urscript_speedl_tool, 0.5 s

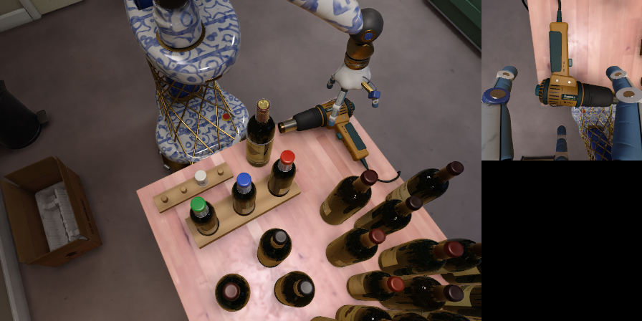R 296 794 516, 9 98 -16, -99 10 10, 142, tips 0 -82 147, 71 41 146, -71 41 147. Base. Camera 921, -1 92 39, 100 1 0

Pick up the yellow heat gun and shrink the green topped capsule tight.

speedl(in_tool([-0.022, 0.016, -0.002, -0.12, -0.07, 0.14]), a=5)
rq_move(0)
set_thumb([0.000, 0.000, 0.000])
set_index([0.000, 0.000, 0.000])
set_middle([0.000, 0.000, 0.000])
set_base([0.000, 0.000, 0.000])
